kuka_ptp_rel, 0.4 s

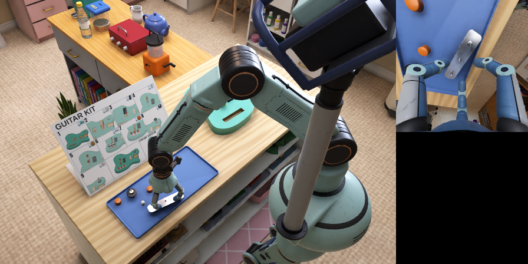R joints -50 42 105 -5 31 -112, 316 383 65, 0 0 -100, -97 23 0, 54, tips 0 -35 146, 30 17 147, -31 18 146. Torso joints 321. Base. Camera -225 743 1105, 49 -47 -74, -68 -73 1

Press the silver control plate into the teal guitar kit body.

PTP_REL {A1 0.04, A2 1.08, A3 -0.26, A4 -0.12, A5 -0.77, A6 0.54}
GRIP(54.2)
